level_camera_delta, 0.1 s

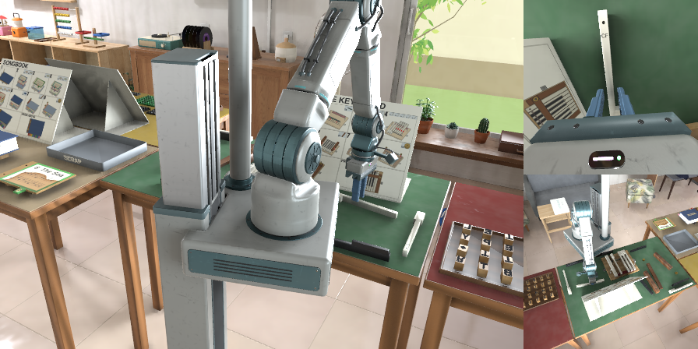R 300 617 1166, 0 100 -1, -60 -1 -80, 25. Base. Camera 1431, 1 43 90, 100 -2 0

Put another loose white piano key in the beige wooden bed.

R501510499500500500500 B500500500
